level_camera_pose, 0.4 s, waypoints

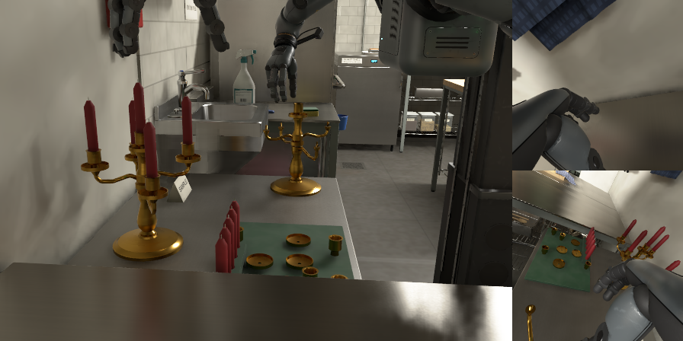R 86 181 1288, 13 99 -7, -47 0 -88, 67, tips 17 5 123, 27 88 124, 6 89 125, -13 40 66. L -94 19 556, 0 100 0, 86 0 51, 96, tips 17 13 122, 29 -106 123, 6 -107 125, -18 -107 121. Base. Camera 1280, 0 30 95, 100 -1 0
R521545572513599493453500412067t500500500i500500500m500500500r500500500 L477505389500600500586500551096t500500500i500500500m500500500r500500500 B500500500

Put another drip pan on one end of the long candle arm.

R516553545509600499496500400067
